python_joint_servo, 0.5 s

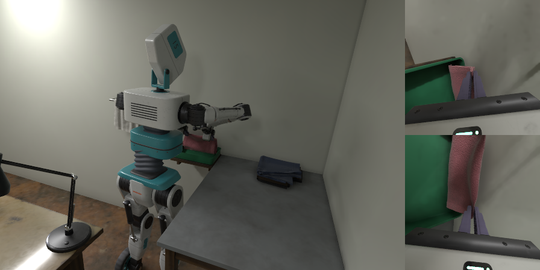R joints 90 33 -120 113 -163 63 15, 573 -105 139, 79 11 -60, 60 8 80, 9. L joints 75 26 -104 113 18 -89 15, 545 98 138, 79 11 -60, 60 8 80, 7. Torso joints 400. Base. Camera -1006 -801 751, 85 42 -32, 46 -89 6
right.servo_j([1.575, 0.572, -2.090, 1.979, -2.838, 1.103, 0.262])
right.gripper.move(0.009)
left.servo_j([1.314, 0.457, -1.807, 1.973, 0.307, -1.558, 0.267])
left.gripper.move(0.007)
torso.move(0.400)
base.move(0.000, 0.000, 0.000)

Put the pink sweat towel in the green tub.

right.servo_j([1.562, 0.586, -2.100, 2.024, -2.775, 1.117, 0.242])
right.gripper.move(0.006)
left.servo_j([1.290, 0.456, -1.812, 2.009, 0.363, -1.570, 0.287])
left.gripper.move(0.005)
torso.move(0.401)
